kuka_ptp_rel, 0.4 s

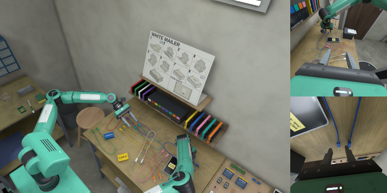R joints 99 25 -126 67 -91 82 -49, 732 -324 39, 0 -47 -88, 100 0 0, 42. L joints 94 49 -94 99 144 -47 117, 607 90 238, 0 -88 -47, -100 0 -1, 51. Torso joints 525. Base. Camera 72 -541 1256, 52 50 -69, 69 -73 -1

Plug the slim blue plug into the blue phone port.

R: PTP_REL {A1 -0.98, A2 -0.63, A3 0.53, A4 -2.48, A5 1.38, A6 0.99, A7 1.62}
R: GRIP(19.0)
